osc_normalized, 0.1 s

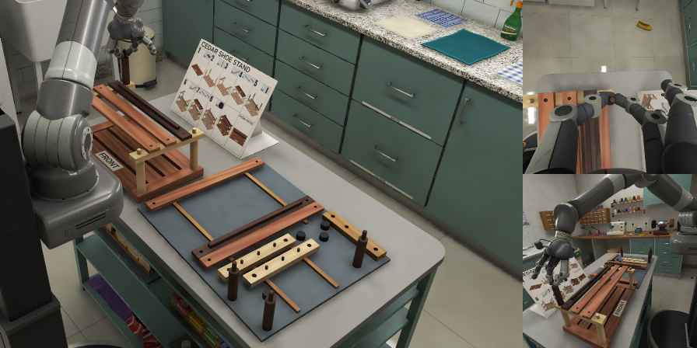R 580 618 292, 15 43 -89, 99 -11 11, 6, tips 0 -14 174, 30 95 176, 0 16 177, -30 96 176. Base. Camera -329 -988 1131, 57 57 -59, 74 -67 8

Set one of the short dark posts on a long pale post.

[0.001, -0.001, 0.013, 0.002, -0.003, 0.000, 0.88, 0.000, -0.009, 0.001, 0.000, 0.000, 0.000, 0.000, 0.013, 0.002, 0.000, 0.000, 0.000, 0.000, 0.000, 0.000]
